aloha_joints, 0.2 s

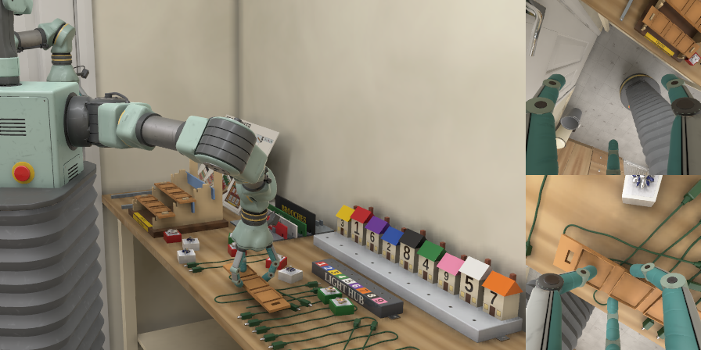R joints 87 134 -121 126 -119 61 -52, 88 -524 43, 19 8 -98, -86 -47 -20, 56, tips 0 -35 146, 32 17 146, -32 17 146. L joints 111 7 -103 49 -108 118 -89, 614 70 339, 0 0 -100, 0 -100 0, 142, tips 0 82 147, 71 -41 147, -71 -41 147. Torso joints 446. Base. Camera -1431 -616 666, 97 4 -24, 4 -100 1
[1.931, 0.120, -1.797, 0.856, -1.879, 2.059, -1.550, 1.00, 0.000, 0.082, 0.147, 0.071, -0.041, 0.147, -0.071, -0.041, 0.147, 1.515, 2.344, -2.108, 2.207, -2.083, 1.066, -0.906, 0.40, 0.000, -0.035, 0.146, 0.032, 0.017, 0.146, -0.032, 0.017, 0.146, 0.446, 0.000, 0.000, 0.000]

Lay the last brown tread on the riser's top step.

[1.935, 0.117, -1.799, 0.848, -1.877, 2.065, -1.558, 1.00, 0.000, 0.082, 0.147, 0.071, -0.041, 0.147, -0.071, -0.041, 0.147, 1.547, 2.199, -2.029, 2.314, -2.177, 1.208, -0.661, 0.29, 0.000, -0.035, 0.146, 0.029, 0.016, 0.146, -0.029, 0.017, 0.145, 0.443, 0.000, 0.000, 0.000]
